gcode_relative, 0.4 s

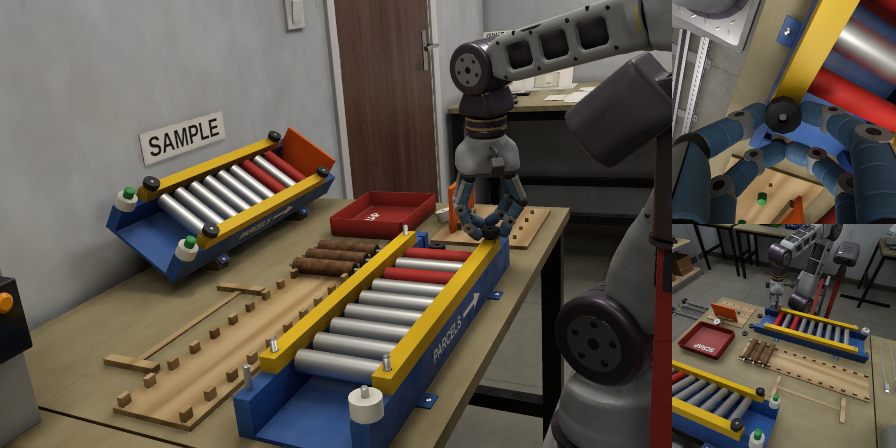R 499 -101 88, 4 -8 -100, 88 47 0, 23, tips 18 -20 147, 18 19 147, -18 7 143, -18 -6 143. Camera 205 887 434, 48 -83 -30, -88 -47 -10

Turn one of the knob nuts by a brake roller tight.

G91 G1 X-12.5 Y-0.1 Z0.2 A-0.2 B0.4 C-47.7 S8.9
M100 (thumb) -0.1 -2.4 0.8
M100 (index) 0.0 3.7 0.8
M100 (middle) 0.0 2.8 1.0
M100 (ring) 0.0 -3.5 1.3
